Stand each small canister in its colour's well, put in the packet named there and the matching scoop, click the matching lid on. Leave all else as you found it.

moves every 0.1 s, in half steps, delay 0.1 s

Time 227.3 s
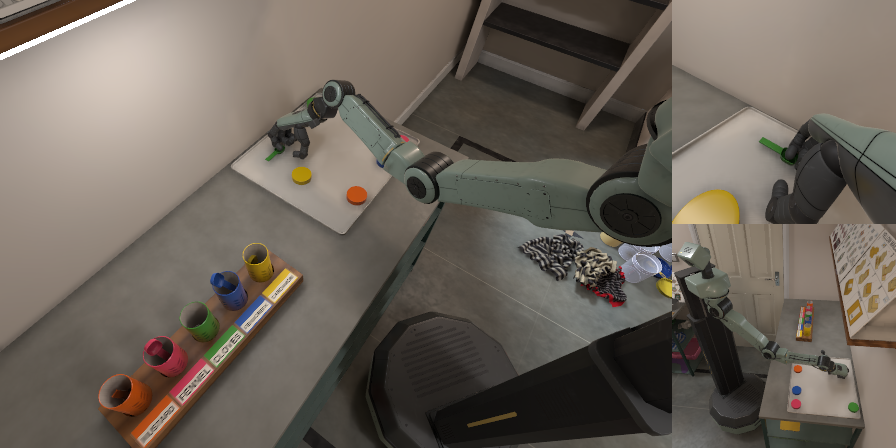C555 R465704450485596474413500548022t522527628i523585631m508553590r486548580e557658388

R474472518
R473478520
R481488516
R491494509
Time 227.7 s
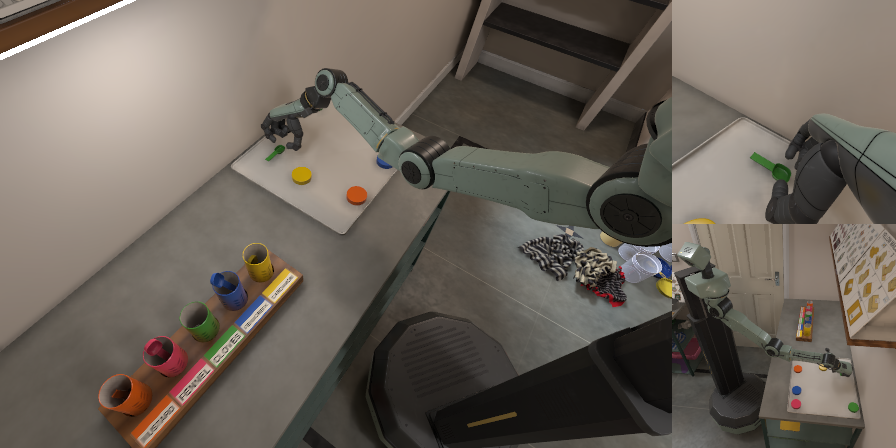C555 R459699454486595474412500548022t522527628i523585631m508553590r486548580e552650393

hold
hold
hold
R500510503500508500500
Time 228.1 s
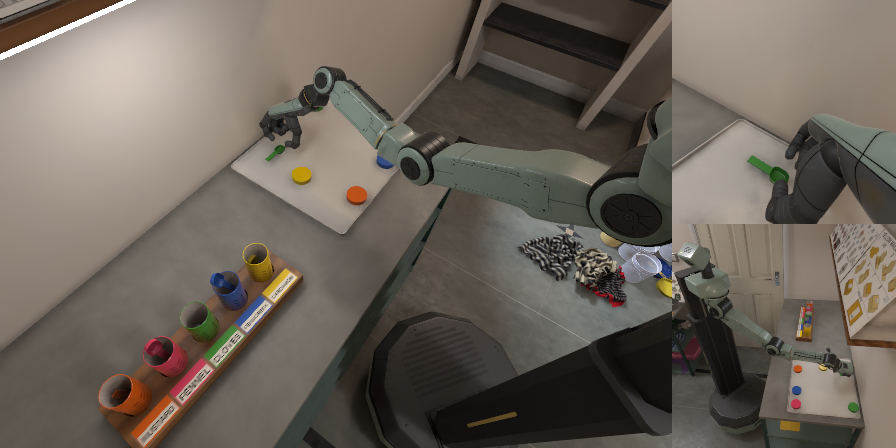C555 R459698455486596474412500548022t522527628i523585631m508553590r486548580e551648394

R501520506500516500500
R502530504500516500500
R502536501501510498500
R500528500502506501500
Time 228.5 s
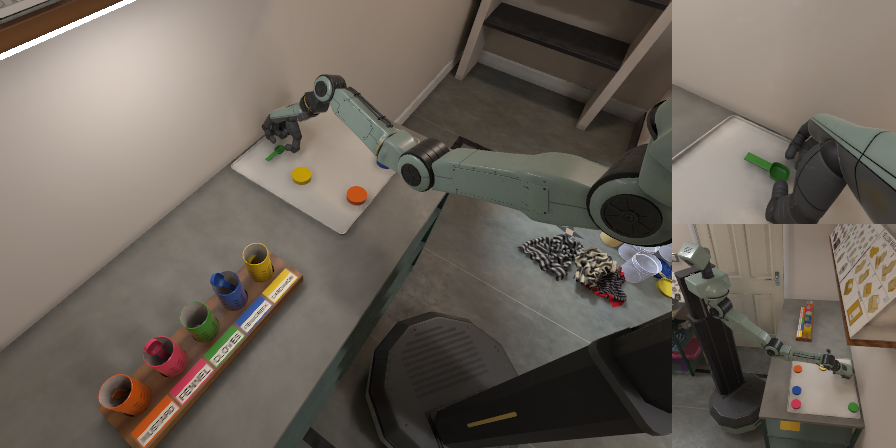C555 R459703456484596475417500556022t522527628i523585631m508553590r486548580e552651392

R500516500502502501500
hold
hold
R500502500
hold
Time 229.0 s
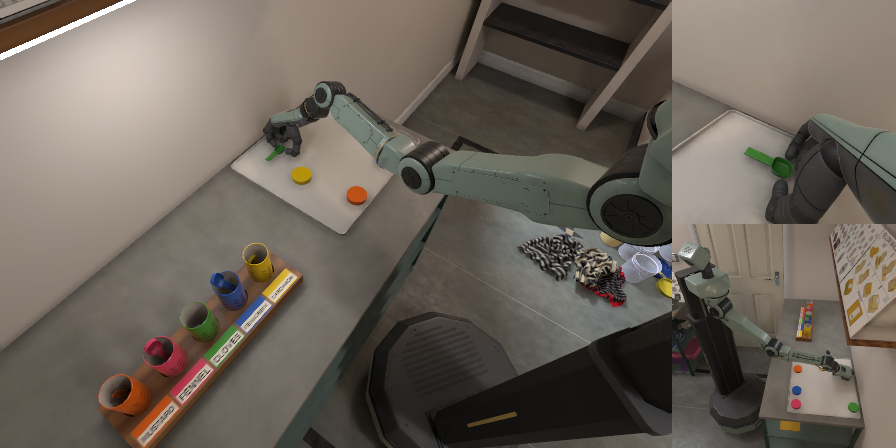C555 R459706456483596476418500558022t522527628i523585631m508553590r486548580e552652391

Rt500503500i500496500
Rt500505500i500495500
Ri501495500
R500500500t500503500i501495500
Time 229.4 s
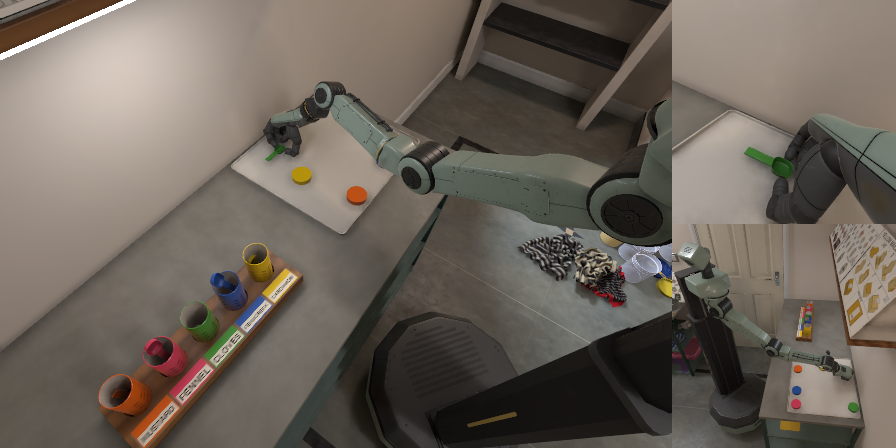C555 R459707456483596476418500557017t522531628i523580631m508553590r486548580e552652391

Rt500502500i501495500
Rt500502500i500495500
Rt500503500i500495500
Rt500499500i500499499
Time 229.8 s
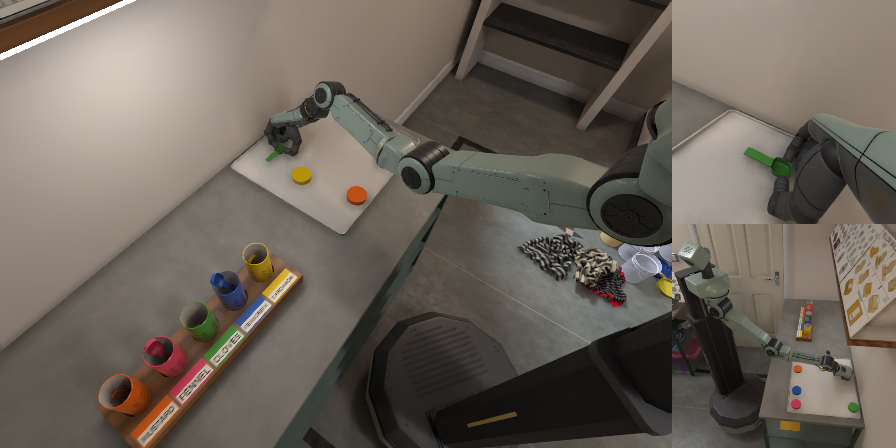C555 R459707456483596476418500557012t522533629i524575631m508553590r486548580e552652391

Rt500501499i500498498m500500497r500500497
Rm500499496r500500496
R500488500t500503499
R501468498501500498500i500498500m500500496r500501497
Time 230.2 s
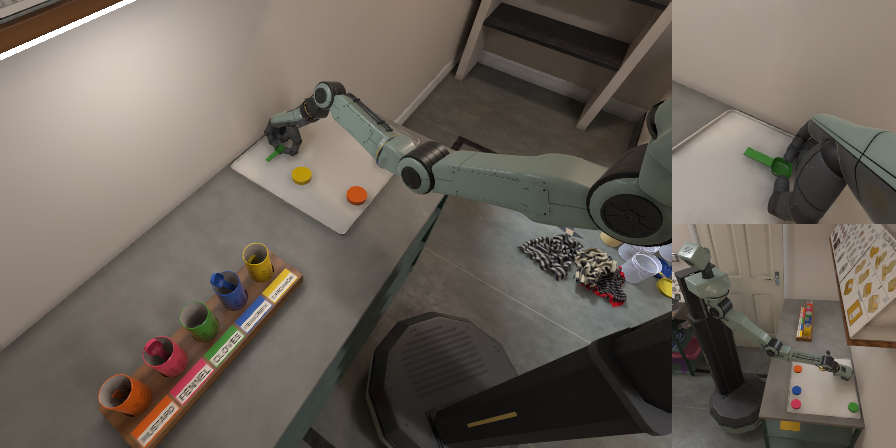C555 R459706456483596476418500557011t522533628i524575630m508552587r486548576e552652391

R497442488506496495500
R491418469513488492500t500501500m500501497r500501498
R485410445519482487500
R482416423525480483500
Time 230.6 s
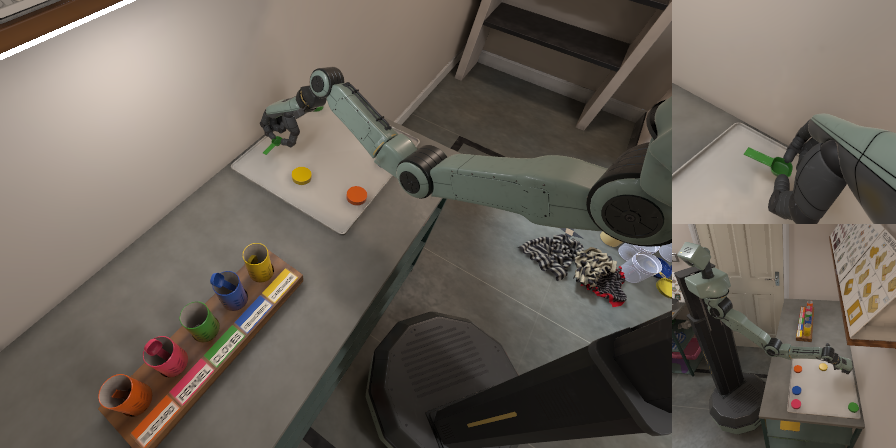C555 R458692451488598483415499553010t522535629i524575631m508553583r486550574e551653388

R478426405526478484500i501496499
R475434391529478484500t500501499m500500499r500500499
R474440382531476485500
R473448377531476485500m500500498r500500498
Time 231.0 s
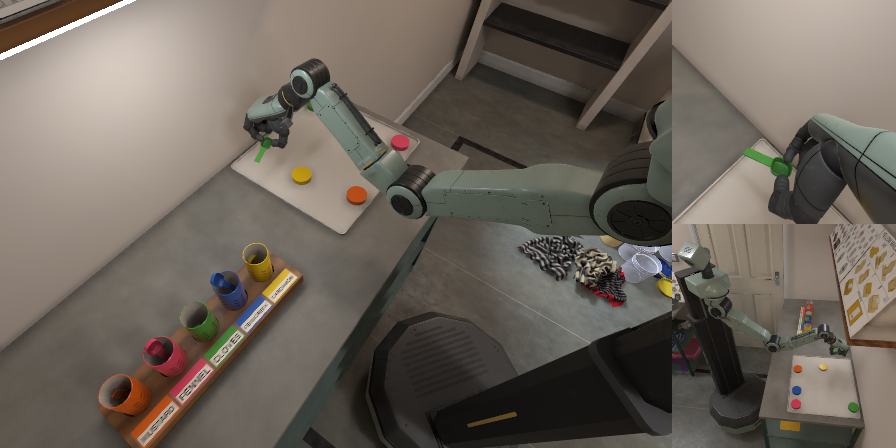C555 R454676431500600504408499539010t522534629i524575631m508553582r486550573e545658377

R474452375531476488500
R475456374533476489500
R474458372533476489500
R475462371531476491500
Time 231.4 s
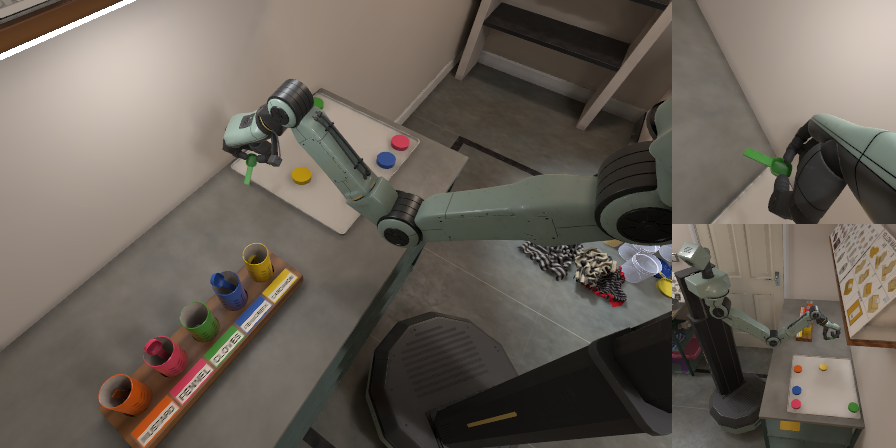C555 R448666405505595529402499521010t522534629i524575631m508553580r486550571e539662360

R475464371534476495500
R477466372535476496500
R477468372534478497500
R478470373533478499500
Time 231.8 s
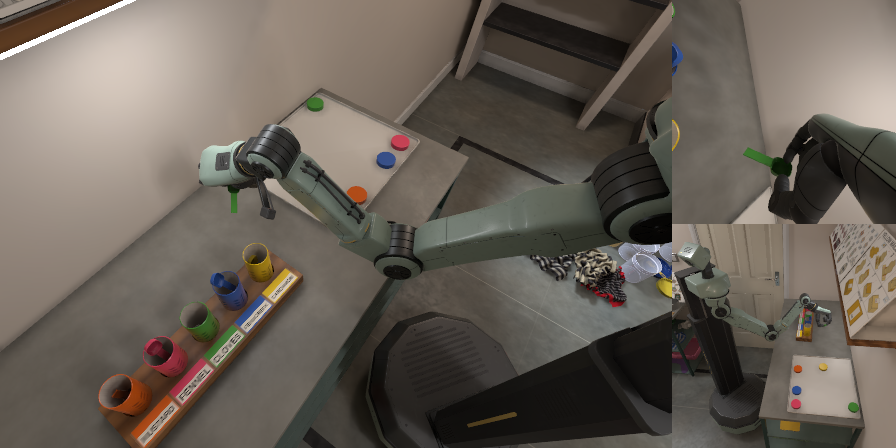C555 R444658381502586551400499505010t522534629i524575631m508553580r486550571e535665342

R478472373533478499500
R478476373533478502500
R478480373534476505500i500497498
R479486372534476505500m500500501r500500501
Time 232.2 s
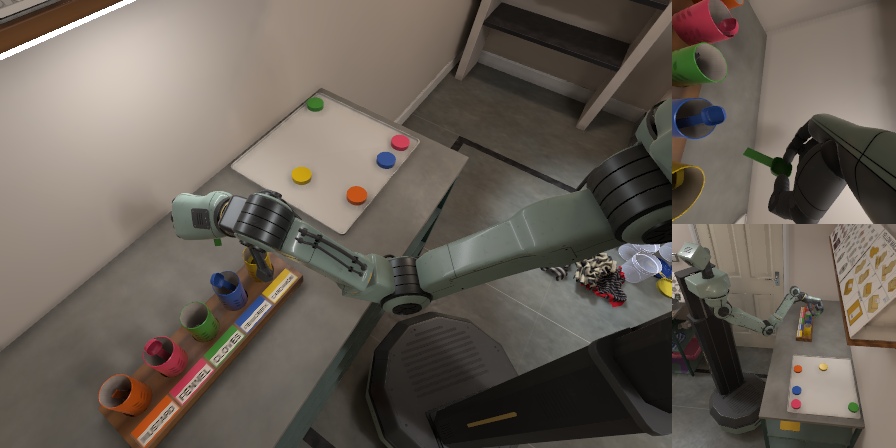C555 R437651350489568573401499486010t522534629i524575631m508553580r486550571e535667323

R480494374533478506500
R480504377533478509500
R482514388529478511500m500500501r500500501
R486524413523482509500
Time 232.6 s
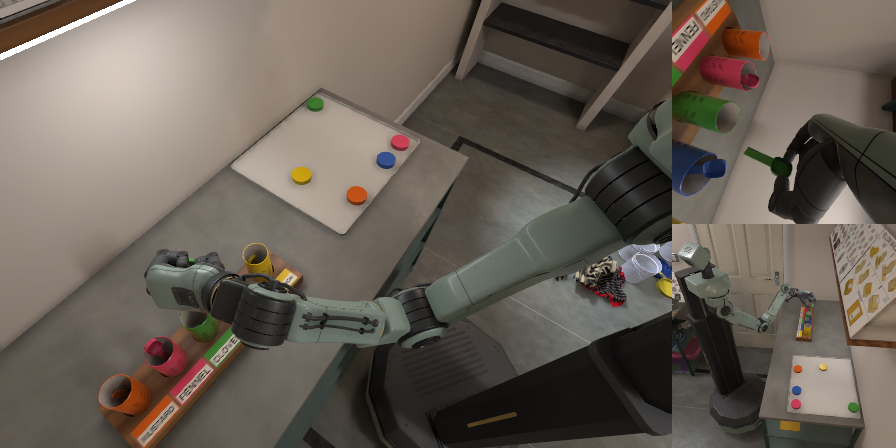C555 R432649323473547584405500469010t522535629i524575630m508553581r486550572e540669308

R491530444515488506500
R496530472508492503500m500500499r500500499
R499524492503496502500
R501512498502498501500m501500500
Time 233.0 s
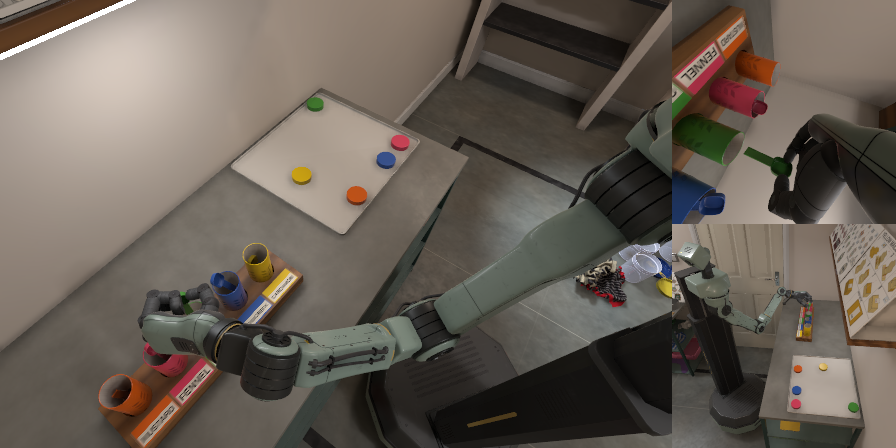C555 R430655312464537586408500462010t522535629i524575630m508553581r486550572e546673303

Rm500500501r500500501
R500500500
hold
R499502502502500501500
R496506505506498502500
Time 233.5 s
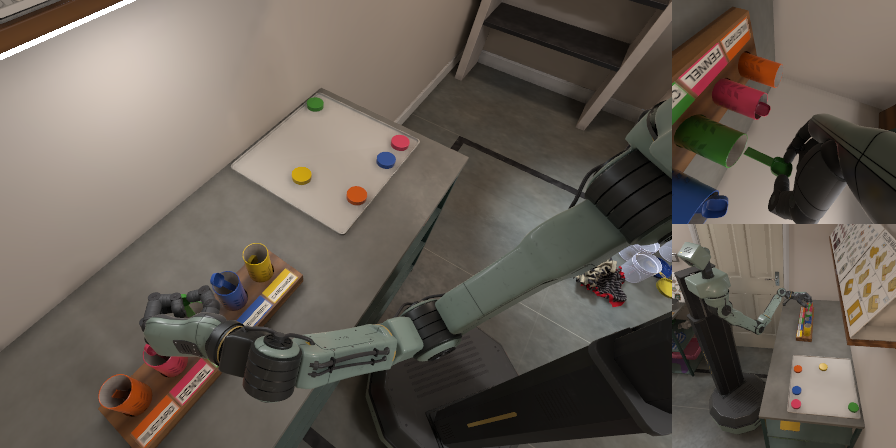C555 R430656312464536586408500461010t522535629i524575630m508553582r486550573e547673303

R495516506509498504500
R495528506509500504500
R498536503508500503500
R499540502
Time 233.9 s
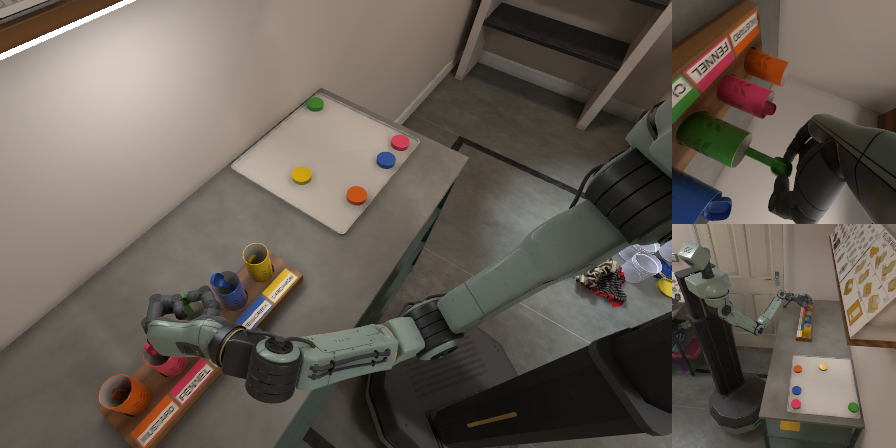C555 R429659313463530588408500461010t522535629i524575630m508553582r486550573e549675304

R500542500
R501542498
R501538498
R500526500
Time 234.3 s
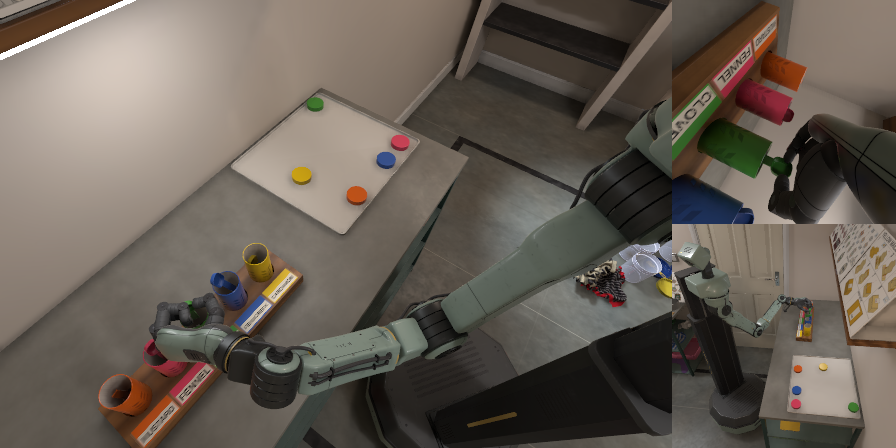C555 R429668313462529588408500461010t522535629i524575630m508553582r486550573e552678305

R502514501
R502506501
R500502500
hold
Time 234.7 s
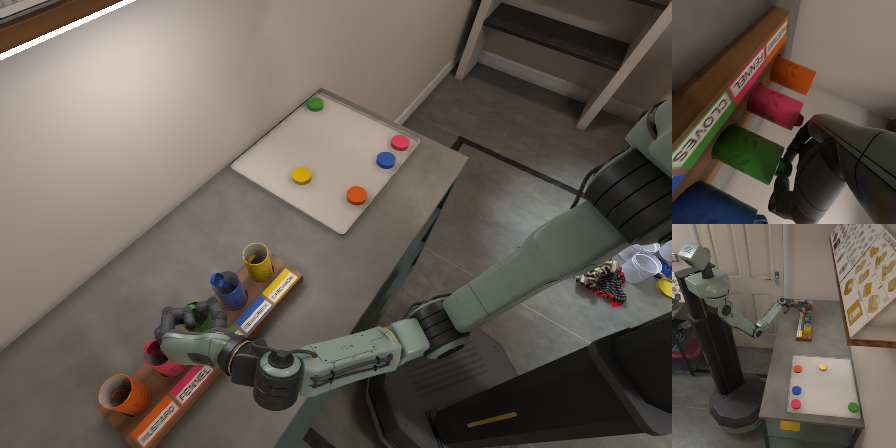C555 R429672313462528588408500461010t522535629i524575630m508553582r486550573e554679306

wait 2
Ri501498499
Ri500499500
Rt500499500i499500500
Ri500501500
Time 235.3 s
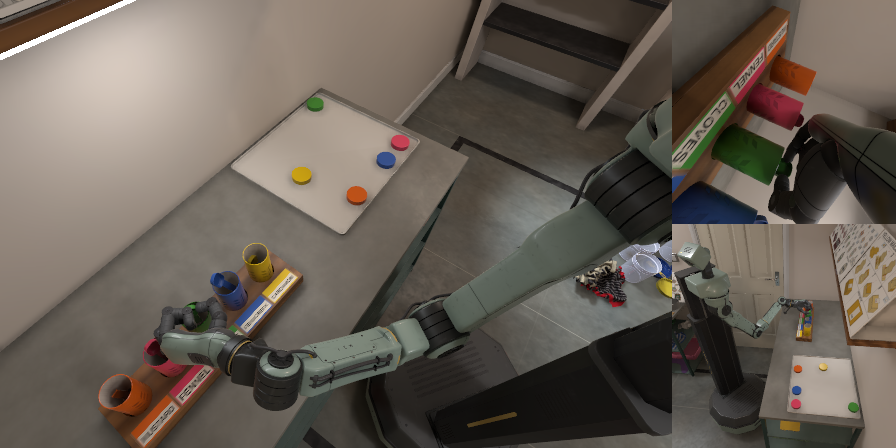C555 R429672313462528588408500461010t522535629i524576631m508553582r486550573e554679306

Rt500499500
Rt500499500i500501500
Rt500497500i499502500
Rt500493500i499507499m500500502r500500501
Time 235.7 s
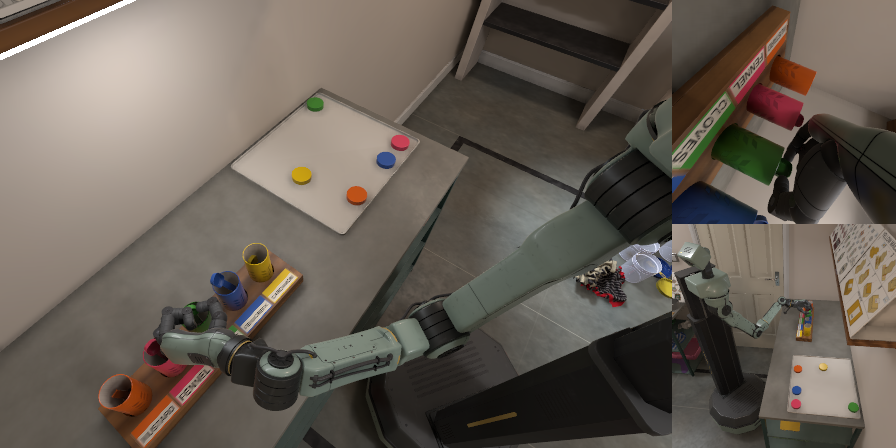C555 R429672313462528588408500461013t522533629i524577631m508553582r486550573e554679306

Rt500493501i499509500m500500504r500499504
Rt500496500m500500505r500499505
Ri500503500m500500505r500499505
Rt500501500
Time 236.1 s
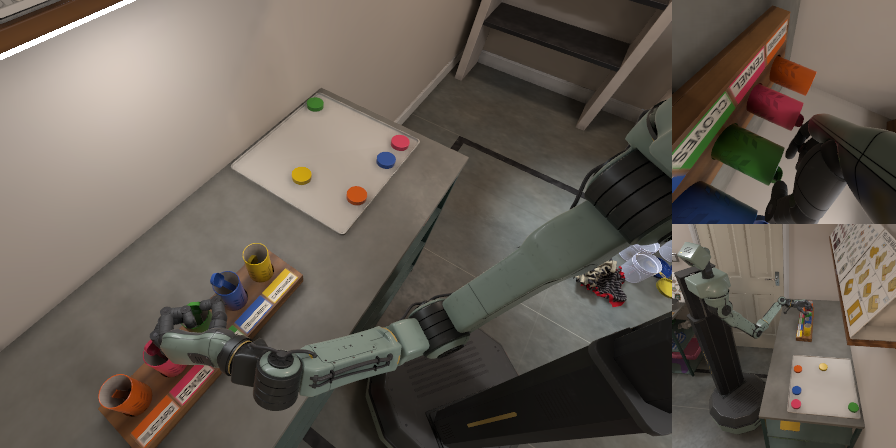C555 R429672313462528588408500461024t522526629i522586631m508553586r486549577e554679306

Rt500501500m500500502
hold
hold
R500482500
R500462500
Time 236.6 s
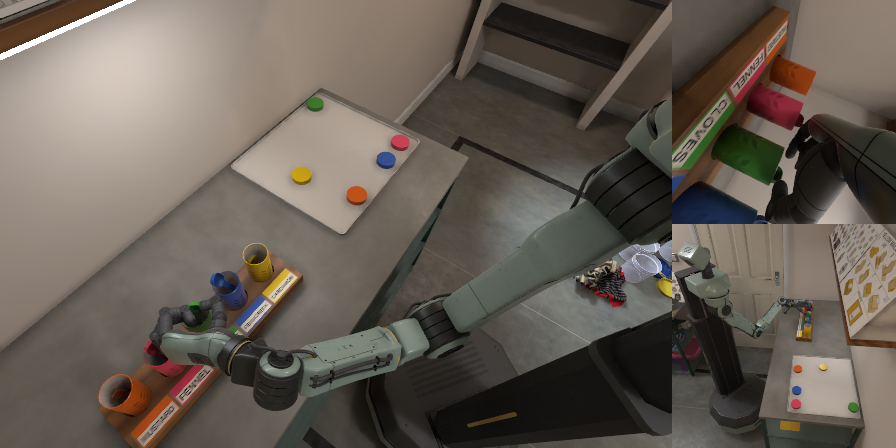C555 R429672313462528588408500461024t522527629i523586630m508553589r486548579e554679306

R500454500
R502460501
R502476501
hold
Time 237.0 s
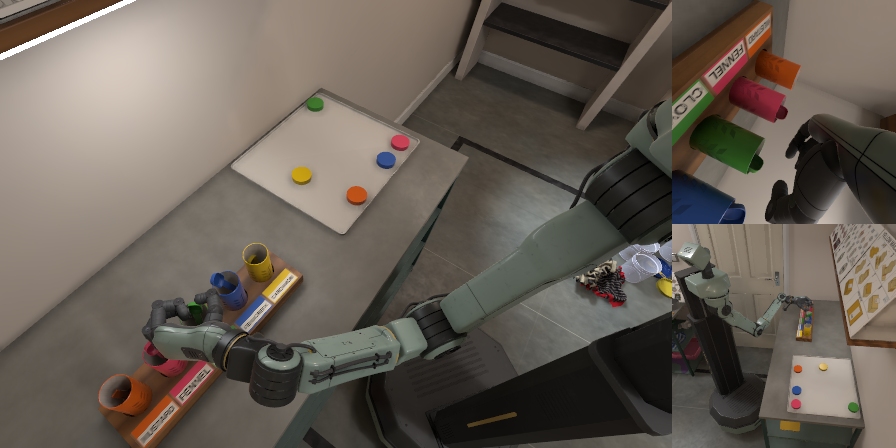C555 R429663313462529588408500460024t522527629i523586630m508553589r486548579e551677305

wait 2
Rt500499501i500501502m500500501
Rt501494510i500509512m499501514
Rt501480519i502524519m498517541
Rt501468517i505530515m499543554
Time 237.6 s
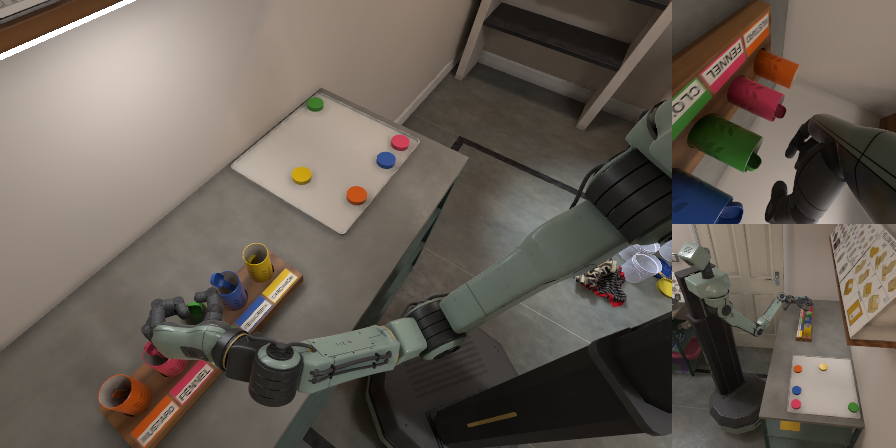C555 R429663313462528588408500461027t522525632i522589636m507552593r486548579e551677305

Rt500470508i508526505m501568541
Rt497483500m502554517
Rt496492498i503505499m502530502
Rt497497499
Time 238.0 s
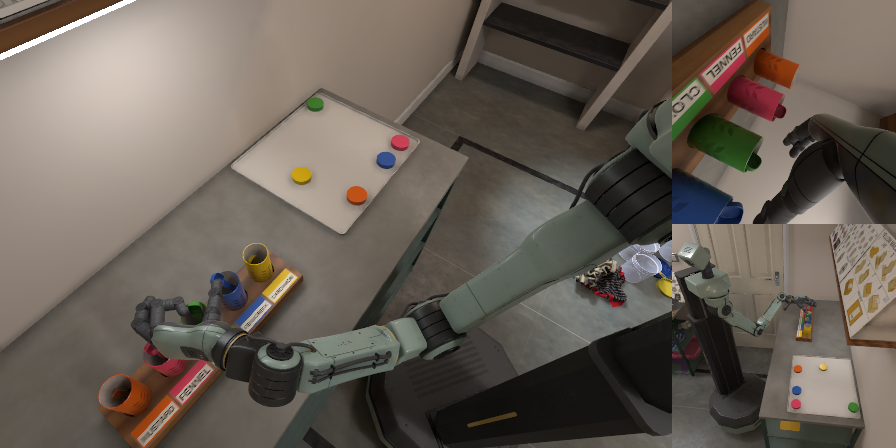C555 R429663313462528588408500461111t522490649i530624649m507616650r486548579e551677305

Rm500503500
R509498509497502500500t500507501i500497501m500495500
R521494525494506501500t500511501i500493501m500491500
R541486549489514502500t500511501i500490501m500489500
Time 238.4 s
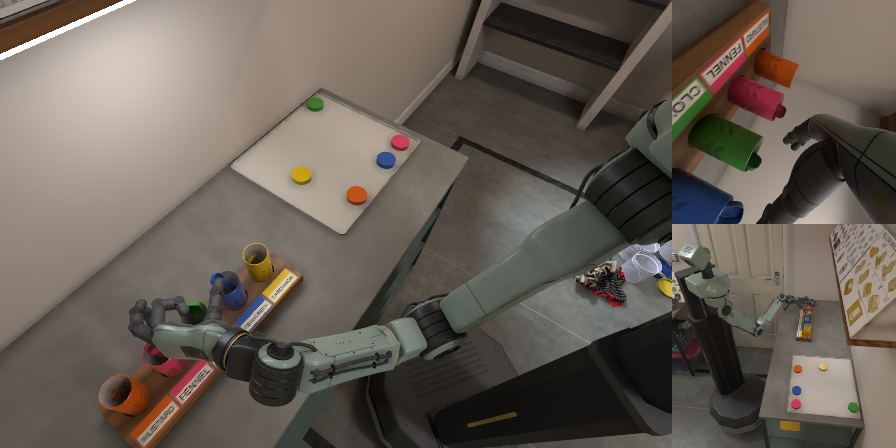C555 R429663314463529588408500461115t520489648i530625649m508624650r486548579e551677305

R561482576482522502500t500509500i500490500m500489500
R571480593479526502500t500509500i501491499m500489500
R572480602478526504500t500510499i501491499m500489500
R568484608476528505500t499511500i500490500m500489500
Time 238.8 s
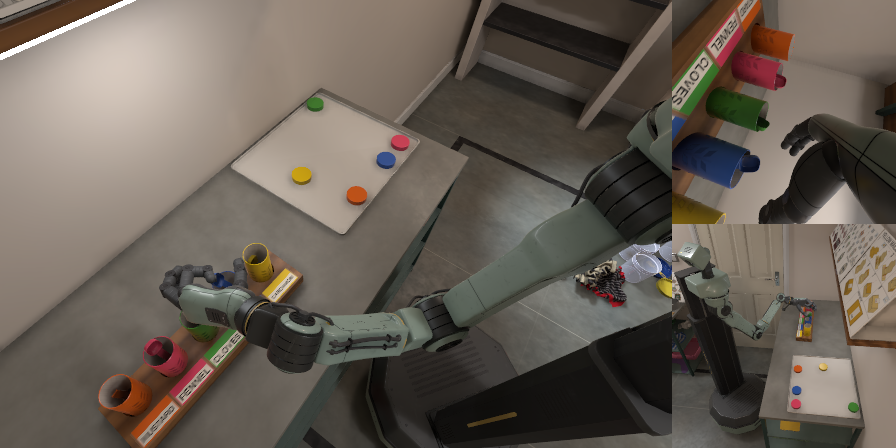C555 R442660329474540588404494474087t520503649i530611650m508609650r486548579e555680310

R561488613475528507500t500511500i500490500m500490500
R554492616477528508500t500511500i500489500m500490500
R551498621479528509500t500510500i500490500m500489500
R547500623479526509500t500509500i500490500m500489500
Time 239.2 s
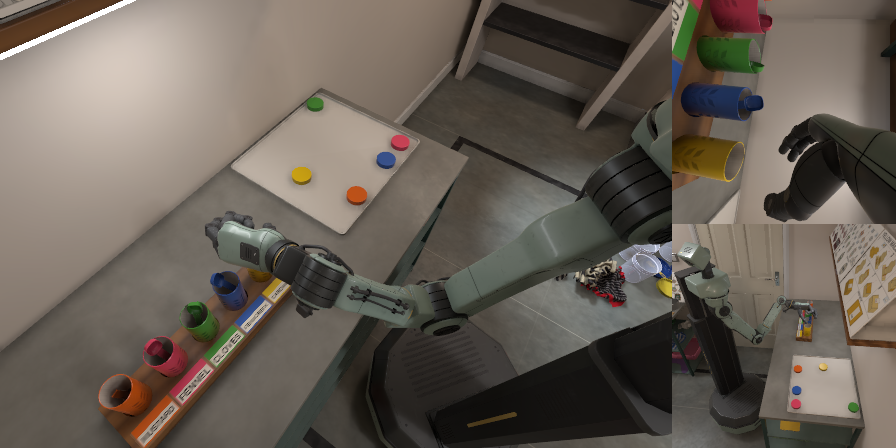C555 R456658353488555583401486495060t520517649i531597650m508595650r486548579e557683319

R544502623480526510500t500509500i500489500m500489500
R541504624482526512500t500509500i500489500m500490500
R537506623482524514500t500509500i500489500m500489500
R536508625482524514500t500510500i500490500m500495500
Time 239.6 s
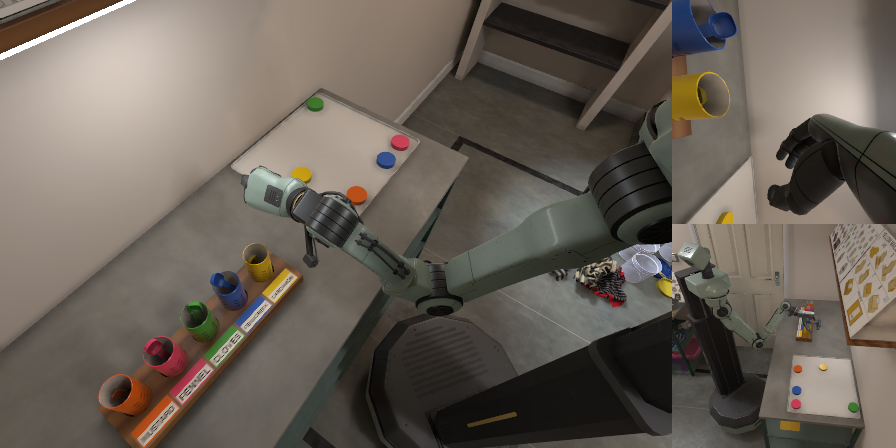C555 R467659380499567574404479518035t520528649i531584650m508581650r486548579e559684331

R536508625484524515500t500509500i500495500m500495500
R534508623484522518500t500504500i500495500m500496500
R533510625486520519500i500499500m500499500
R532510627487520518500t500503499i499496499m500498499r500500499
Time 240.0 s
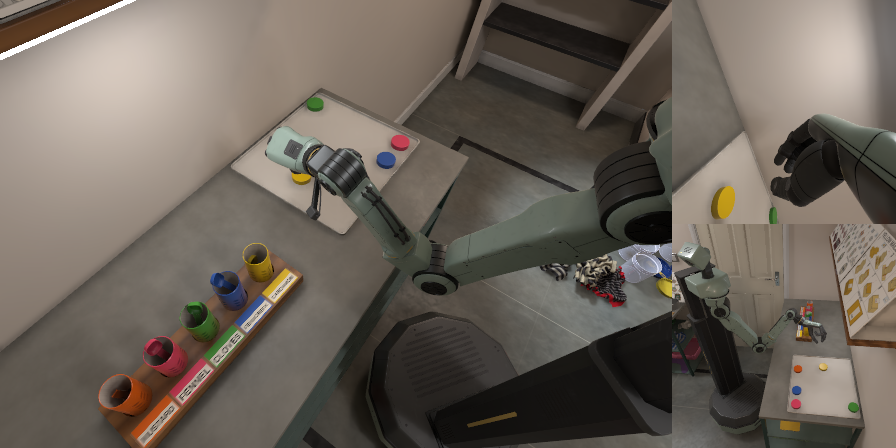C555 R475661407502577564412471538016t520539649i531574650m508573650r486548579e560684343

R530510625489522519500t500501500i500498500m500499500r500500501
R529512624490520520500t500502500i500499500m500499500r500500501
R526516625490520520500t500504499i500498499m500498499r500501498
R523516625492520521500t500501500i500501500m501500500r500501500
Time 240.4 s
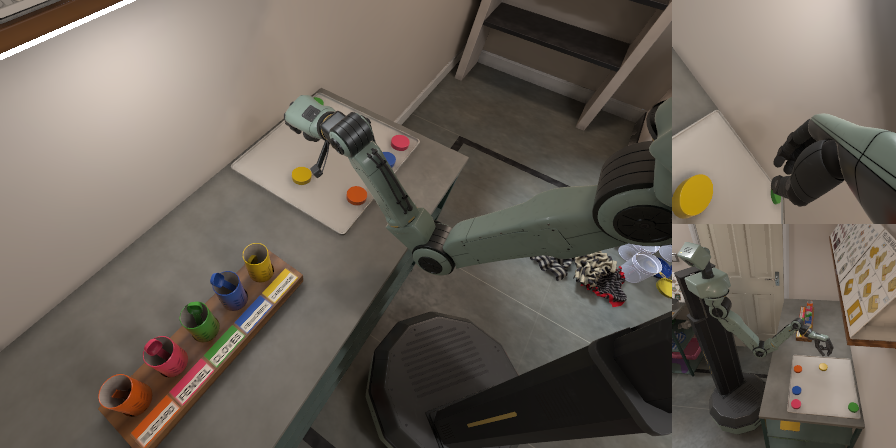C555 R482664435500583556424464554012t520540649i531571650m508572650r486548580e563682355

R520518626494518523500t500499500i500501500m500500501r500500501
R516520625496518522500i500501501m500501501
R510524626498518523500
R504526624498518523500
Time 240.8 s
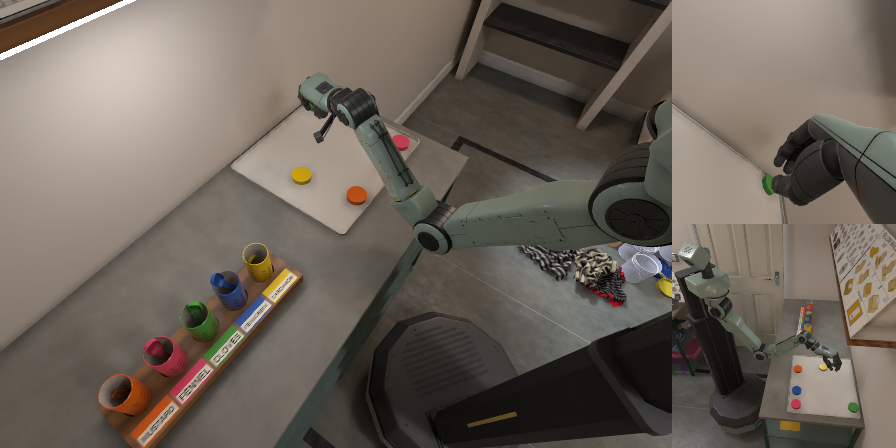C555 R486669463495586550440457567012t520541648i531572650m508572650r486549580e564678367

R498530619499516522500
R494532611502514521500
R491532597503514520500
R490530589503512517500
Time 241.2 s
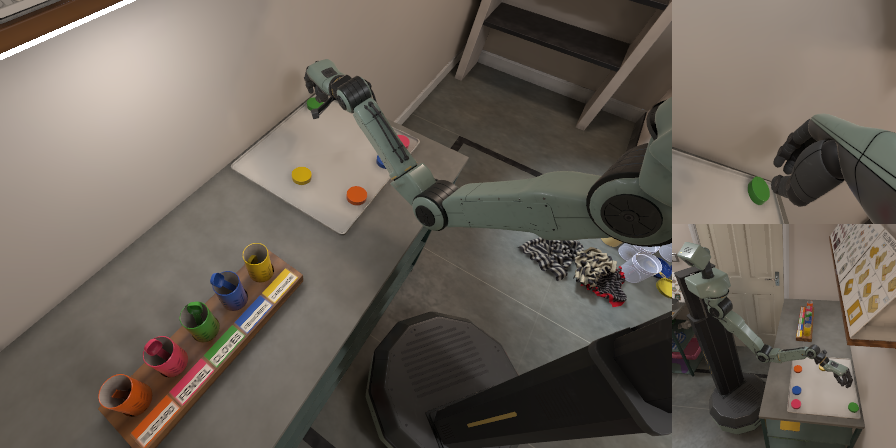C555 R486675490487586550457450575012t520540648i531572650m508572650r486549580e563670379

R490534579504510515500
R491540567504510515500
R492538541503506510500
R494530518504502505500
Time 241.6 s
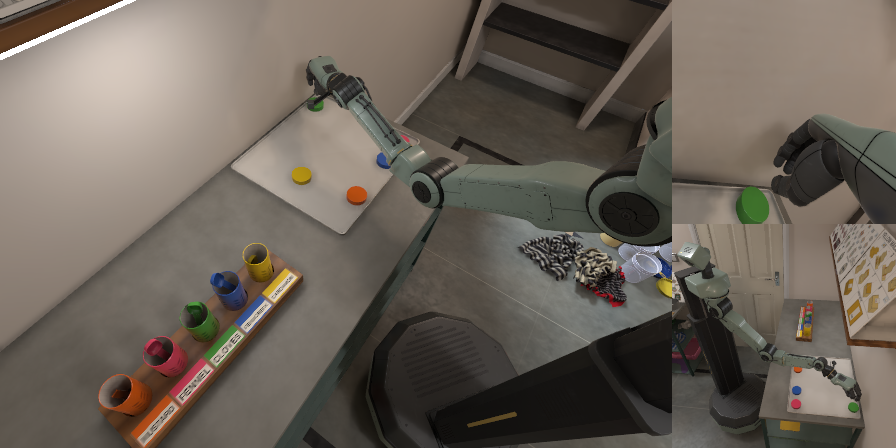C555 R485683508482584552470445578012t520540648i531571650m508572650r486549580e560661389

R495518504
hold
R497498498500500500500
hold
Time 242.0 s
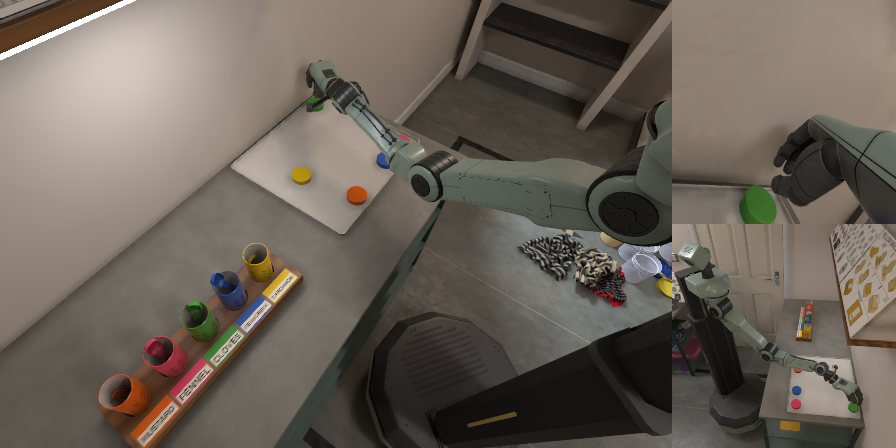C555 R484687511481583553472444578012t520540648i531571650m508572650r486549580e560659390

R500500500
R501510498
R501522498
R501532498
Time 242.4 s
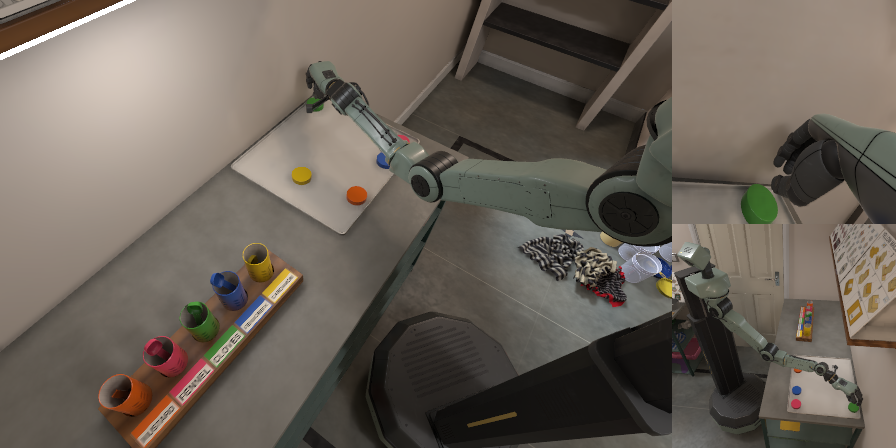C555 R484689511481583553472444578012t520540648i531571650m508572650r486549580e560659390

R500536500501502498500
R500528500
R500516500500500500500
hold
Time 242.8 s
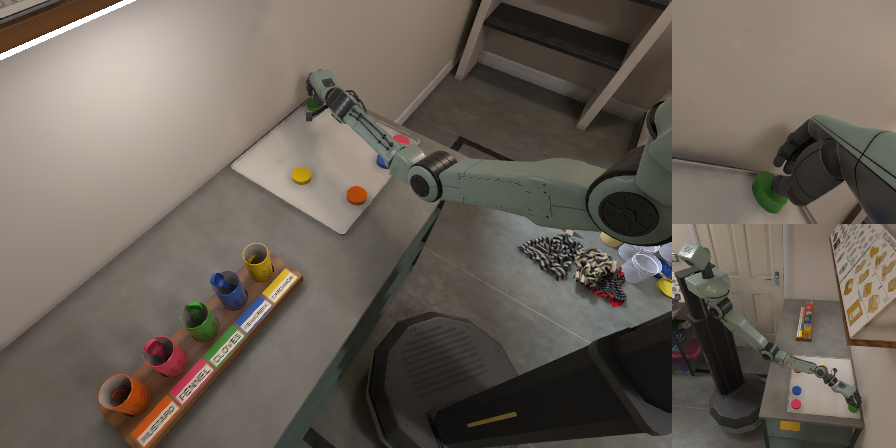C555 R484695511482583553472443578012t520541648i531571650m508572650r486549580e559659390

hold
hold
R501504498t499498501
R502504497
R505504494
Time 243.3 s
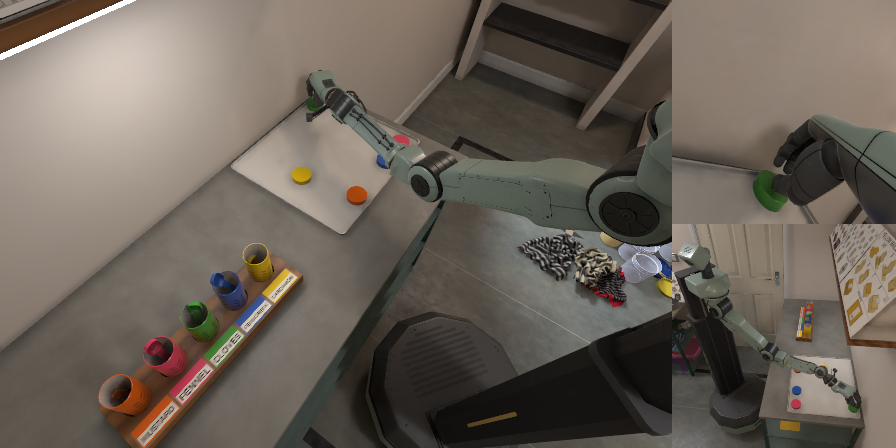C555 R484696511481583553472444578010t520542648i531571650m508572650r486549580e560659390

R507504487t499496501
R510504480
R512504474t499495502
R513504472t499494502
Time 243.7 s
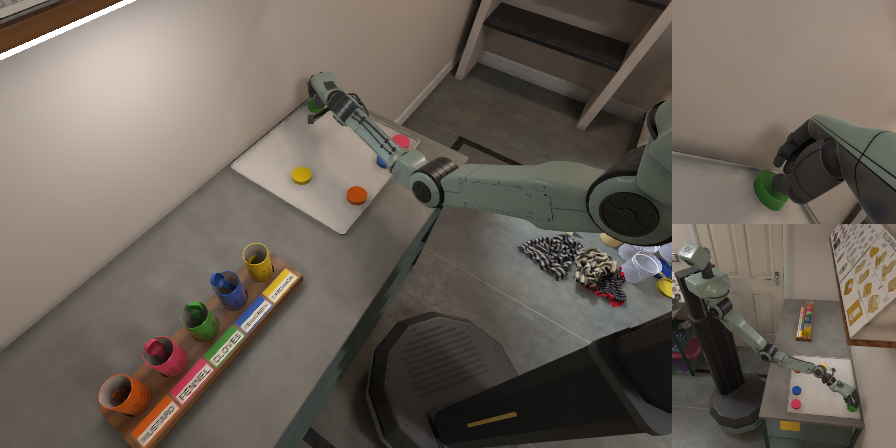C555 R486696508481583553473444578009t520543648i531571650m508572650r486549580e561663387

R513504472
R514504471t499493501
R514506471t499493501
R513506472t499493501
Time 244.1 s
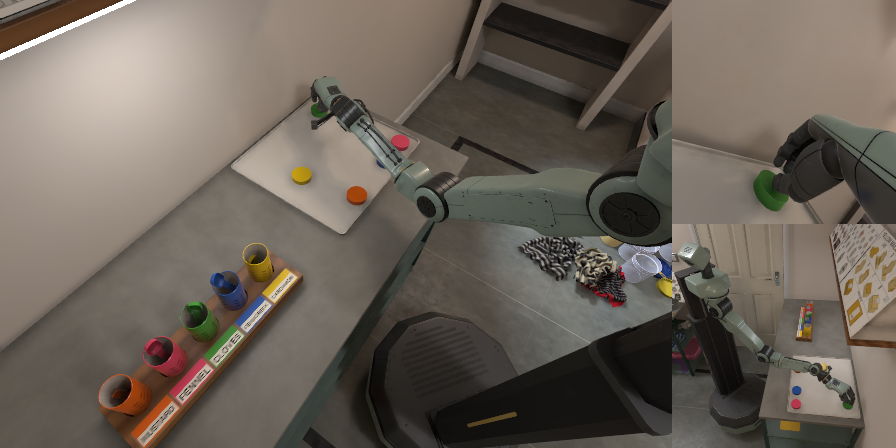C555 R488696502481582553473443578010t519543649i531571650m508572650r486549580e565669382

R513504472t499492501
R510504475
R507500483t499492501
R503486492
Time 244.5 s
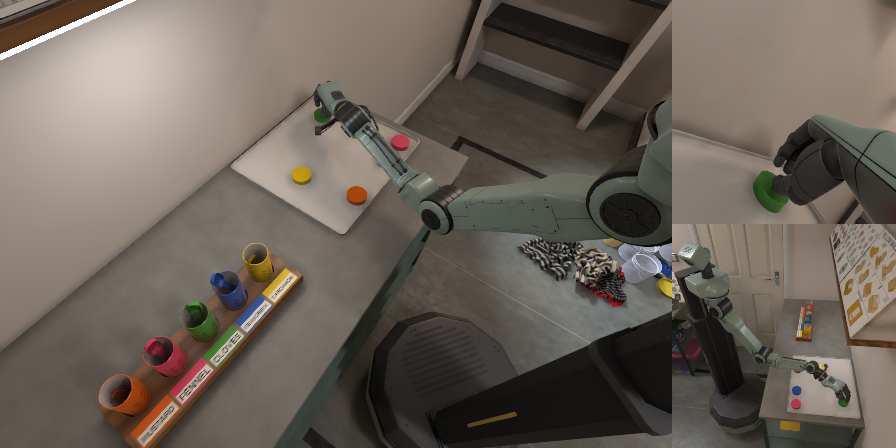C555 R491696496481582553473443578011t519541648i531571650m508572650r486549580e568674377

R501470498t500494501
R500464500t501500501
R500470500t501505500
R500484500t501506499
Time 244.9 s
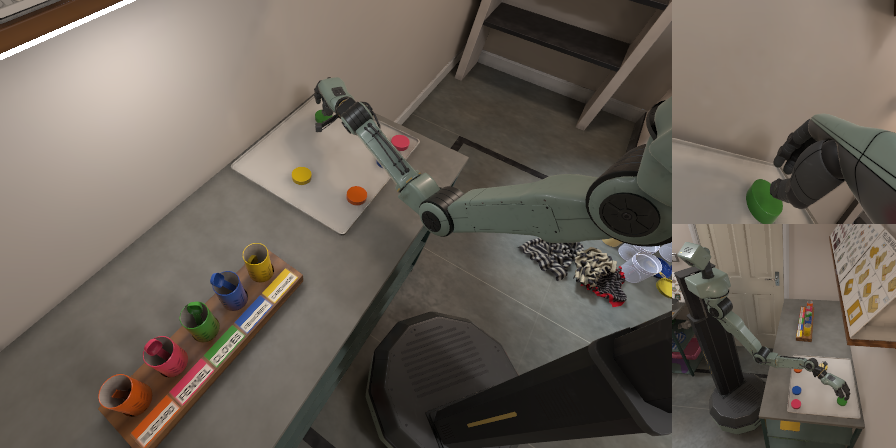C555 R491690495481583553472444578018t519535650i531571650m508572650r486549580e568675376

hold
hold
hold
R502498501494498498500t500498500i500502500m500501500
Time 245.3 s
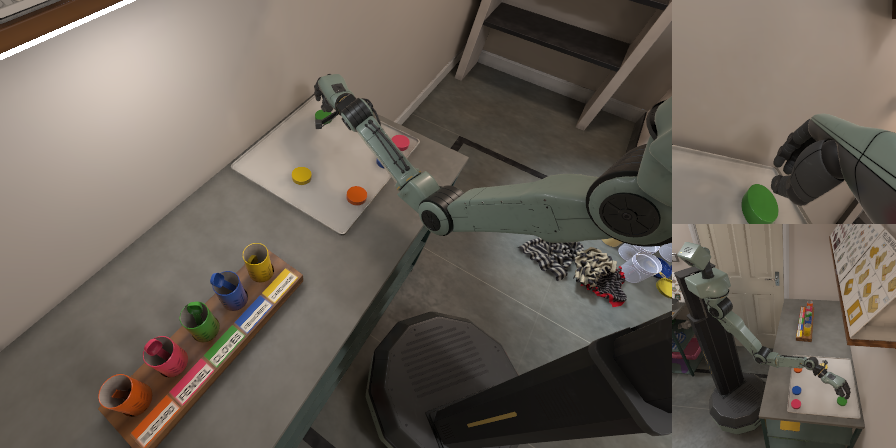C555 R491688495481583553472444578012t520541649i531571650m508572650r486549580e568674377

R500498503486498495500t500495500i500505500m500505500
R499498504479496492500t500492500i500508500m500508500
R499500504474496488500t500490500i500510500m500510500
R499496504472496487500t500489500i500511500m500511500
